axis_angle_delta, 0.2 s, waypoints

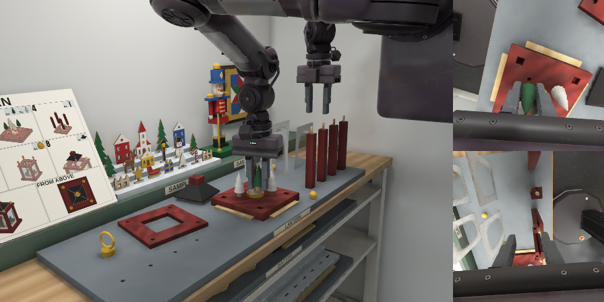R 409 -240 227, -1 0 -100, -100 0 1, 40. L 418 33 82, -1 0 -100, 97 26 -1, 24. Base. Camera -82 719 391, 64 -73 -26, -76 -65 -3

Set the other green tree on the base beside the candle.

right position: 0.0 -0.1 0.0
left position: 0.1 0.0 -1.1; rotation: -0.02 -0.86 0.52 0.6; gripper: 2.1
base: 0.0 0.0 0.0
